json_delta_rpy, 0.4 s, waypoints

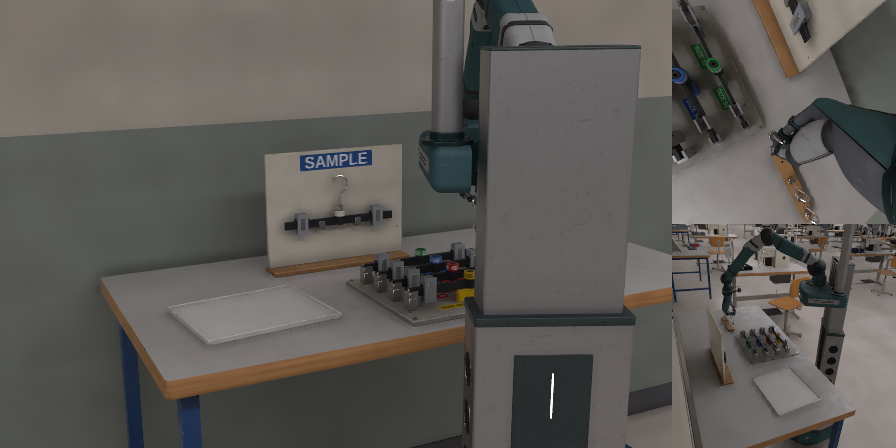R 576 7 176, -40 -45 -80, 54 59 -60, 0, tips 17 42 123, 21 53 124, 4 51 122. Base. Camera -1447 354 593, 97 1 -23, 0 -100 -1

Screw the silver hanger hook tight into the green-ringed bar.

{"arm": {"position": {"x": -92.2, "y": 127.6, "z": 0.5}, "rotation": {"roll": 0.0, "pitch": 0.2, "yaw": -19.1}, "thumb": {"thumb_x": 0.6, "thumb_y": 3.0, "thumb_z": -1.0}, "index": {"index_x": -0.4, "index_y": -3.9, "index_z": -1.5}, "middle": {"middle_x": 0.0, "middle_y": -0.2, "middle_z": -0.1}}}
